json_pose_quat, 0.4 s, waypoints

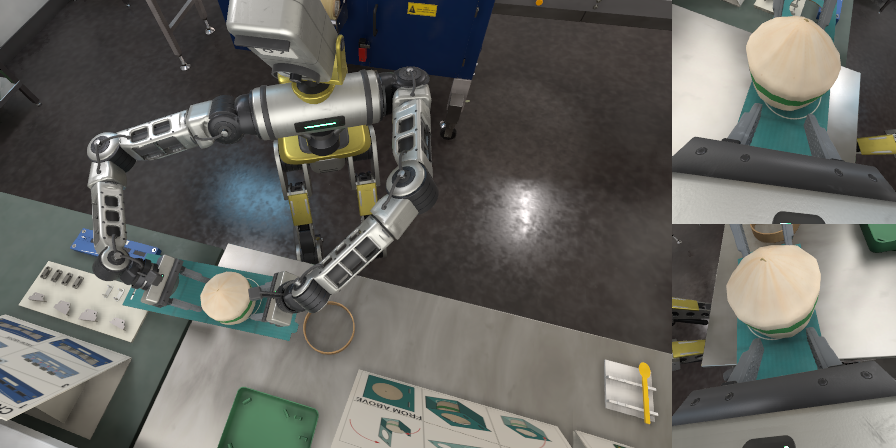R 406 -353 850, 21 67 -71, 96 -29 1, 60. L 450 -206 848, -21 -67 -71, -95 30 0, 60. Base. Camera 734 13 1711, -48 -1 -88, 13 99 -8
{"right": {"position": [0.406, -0.353, 0.850], "rotation": [0.224, -0.742, -0.552, -0.309], "gripper": 0.060}, "left": {"position": [0.450, -0.206, 0.848], "rotation": [0.309, 0.547, -0.745, 0.224], "gripper": 0.060}, "base": [0.000, 0.000, 0.000]}

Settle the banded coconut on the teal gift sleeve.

{"right": {"position": [0.413, -0.330, 0.840], "rotation": [0.223, -0.742, -0.552, -0.309]}, "left": {"position": [0.442, -0.229, 0.839], "rotation": [0.308, 0.548, -0.745, 0.225]}}
